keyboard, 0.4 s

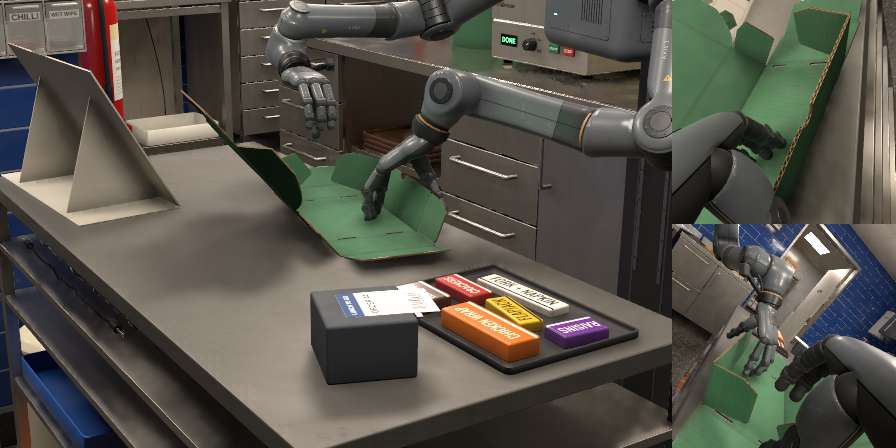R -33 445 2024, 13 89 -43, 29 -45 -85, 51, tips 16 13 123, 27 80 126, 6 80 125, -16 80 121. L 117 537 1794, 13 99 -5, 95 -14 -28, 96, tips 17 13 122, 29 -106 124, 6 -107 125, -18 -107 121. Base. Camera 1404, 0 30 95, 100 1 0

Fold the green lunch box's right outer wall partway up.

R> a19 f49 w54 k8 l3 x1 index 0 0 -1
